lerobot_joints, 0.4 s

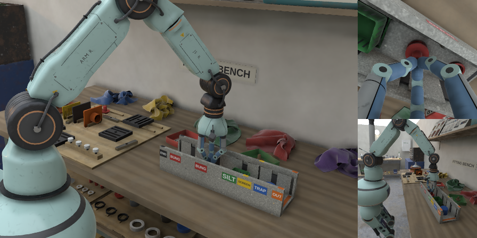R joints 27 33 103 4 39 -119, 442 -226 73, 0 0 -100, 1 100 0, 0, tips 0 -9 147, 7 4 147, -7 4 148. Torso joints 305. Base. Camera -448 -728 616, 76 54 -37, 59 -81 2
{"j1.pos": 26.6, "j2.pos": 32.5, "j3.pos": 102.7, "j4.pos": 4.1, "j5.pos": 39.5, "j6.pos": -119.4, "grip.pos": 0, "thumb_x.pos": 0.0, "thumb_y.pos": -8.6, "thumb_z.pos": 147.3, "index_x.pos": 6.9, "index_y.pos": 3.7, "index_z.pos": 147.5, "middle_x.pos": -6.5, "middle_y.pos": 3.6, "middle_z.pos": 147.7, "t1.pos": 304.8, "forward.pos": 0.0, "left.pos": 0.0, "turn_left.pos": 0.0}

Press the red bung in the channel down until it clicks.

{"j1.pos": 26.7, "j2.pos": 33.8, "j3.pos": 102.6, "j4.pos": 4.2, "j5.pos": 38.4, "j6.pos": -119.5, "grip.pos": 0, "thumb_x.pos": 0.0, "thumb_y.pos": -4.9, "thumb_z.pos": 145.2, "index_x.pos": -0.1, "index_y.pos": -0.3, "index_z.pos": 143.5, "middle_x.pos": 0.5, "middle_y.pos": -0.4, "middle_z.pos": 144.5, "t1.pos": 304.7, "forward.pos": 0.2, "left.pos": 0.0, "turn_left.pos": 0.0}
